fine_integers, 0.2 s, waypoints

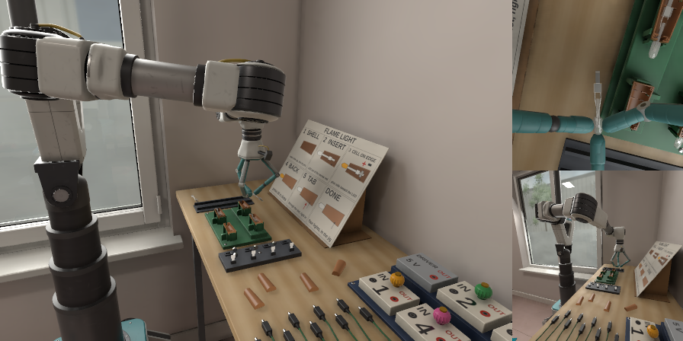R 512 10 46, 1 0 -100, -97 24 0, 10, tips 0 -11 168, 10 6 167, -10 6 168. Base. Camera 169 -924 492, 34 88 -33, 93 -36 0
51189,973,4636,-19278,24731,-10,1006,0,-1118,16764,1028,608,16747,-966,560,16754,0,0,0

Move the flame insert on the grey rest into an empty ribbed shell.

48023,2070,3939,-16491,26716,126,852,0,-1044,16739,971,594,16677,-897,558,16691,-3,19,-1
